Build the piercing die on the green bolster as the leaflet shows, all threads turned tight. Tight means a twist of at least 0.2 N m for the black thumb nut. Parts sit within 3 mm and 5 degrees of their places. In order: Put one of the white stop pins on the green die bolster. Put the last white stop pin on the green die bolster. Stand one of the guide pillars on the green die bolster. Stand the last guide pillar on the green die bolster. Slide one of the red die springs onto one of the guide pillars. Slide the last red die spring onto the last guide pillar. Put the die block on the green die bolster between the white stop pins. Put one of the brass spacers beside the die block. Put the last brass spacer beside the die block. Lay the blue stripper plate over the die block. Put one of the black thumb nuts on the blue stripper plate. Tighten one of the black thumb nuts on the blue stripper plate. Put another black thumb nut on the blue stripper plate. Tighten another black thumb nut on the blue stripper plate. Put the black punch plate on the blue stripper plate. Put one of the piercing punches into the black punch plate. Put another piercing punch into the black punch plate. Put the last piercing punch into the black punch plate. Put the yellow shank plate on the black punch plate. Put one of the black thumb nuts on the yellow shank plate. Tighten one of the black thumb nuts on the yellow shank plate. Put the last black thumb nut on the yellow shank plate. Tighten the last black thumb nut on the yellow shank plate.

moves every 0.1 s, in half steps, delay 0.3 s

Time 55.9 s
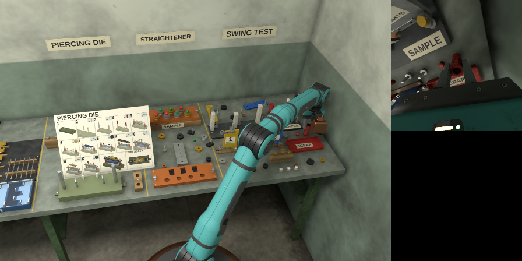C541 R662810614500600500600500502027

R481378460500486500500
R460382441500482500500
R438390427500480500500
R415410418500480500500
R401428415500480500500
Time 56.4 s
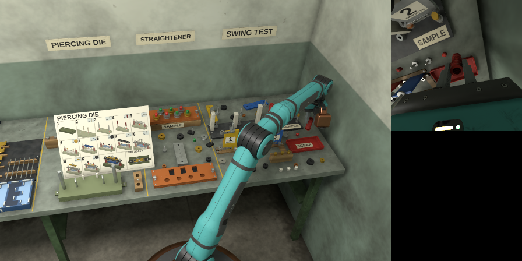C541 R660795610500600500600500507027

R390444417500480500500
R383452418500480500500
R377460421500480500500
R373466422500480500500
R371470424500480500500
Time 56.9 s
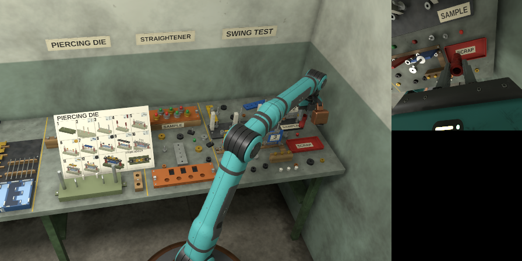C541 R642779595500600501598500522027

R369474427499480501500
R367476428499482501500
R367478431499480501500
R366480432500480500500
R366482432500480500500
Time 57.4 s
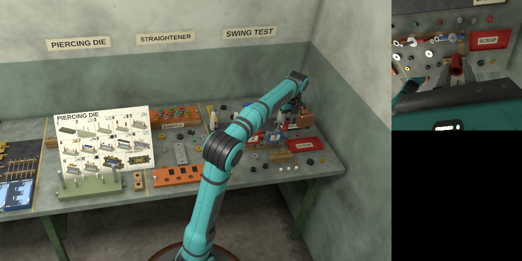C541 R617773580500600500594499535027

R364484434500480500500
R364486436500480500500
R363488438500480500500
R363488438499480501500
R361488439499480501500
